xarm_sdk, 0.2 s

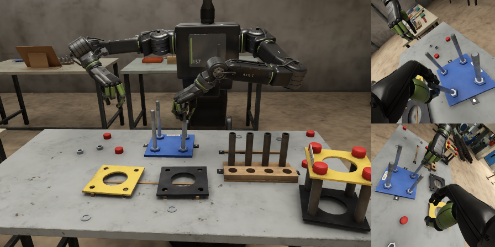R 414 -345 1021, 0 0 -100, 36 93 0, 35, tips 15 22 124, 24 72 125, 7 72 125, -10 40 66, -21 39 60. L 403 -84 961, -7 -6 -100, -4 100 -6, 7, tips 16 -34 124, 24 -54 125, 6 -57 125, -10 -41 57, -22 -41 52. Base. Camera 1400 13 1359, -92 -9 -39, -8 100 -3
right.set_servo_cartesian([413.6, -345.0, 1021.3, -179.9, -0.1, 159.0])
right.set_gripper_position(312)
right.move_thumb(15.0, 21.7, 124.3)
right.move_index(24.2, 71.7, 125.2)
right.move_middle(6.7, 72.0, 125.2)
right.move_ring(-9.6, 40.2, 65.9)
right.move_little(-21.4, 38.9, 59.6)
left.set_servo_cartesian([402.6, -83.9, 961.5, -176.6, -4.1, -177.8])
left.set_gripper_position(63)
left.move_thumb(15.6, -33.7, 124.2)
left.move_index(24.2, -54.4, 125.4)
left.move_middle(6.5, -57.2, 125.1)
left.move_ring(-9.8, -41.3, 57.1)
left.move_little(-21.7, -41.1, 52.4)
base.move(0.0, 0.0, 0.0)

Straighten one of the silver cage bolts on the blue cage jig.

right.set_servo_cartesian([413.8, -344.6, 1021.3, -179.9, -0.1, 159.1])
right.set_gripper_position(311)
right.move_thumb(15.0, 21.8, 124.3)
right.move_middle(6.7, 71.9, 125.2)
right.move_ring(-9.7, 40.1, 66.0)
right.move_little(-21.1, 38.9, 59.6)
left.set_servo_cartesian([394.6, -91.2, 962.0, -179.1, -1.1, -177.7])
left.set_gripper_position(0)
left.move_thumb(16.4, -46.0, 120.5)
left.move_index(22.6, -48.4, 123.3)
left.move_middle(6.1, -50.9, 122.1)
left.move_ring(-9.8, -41.4, 56.7)
left.move_little(-21.5, -41.5, 51.8)
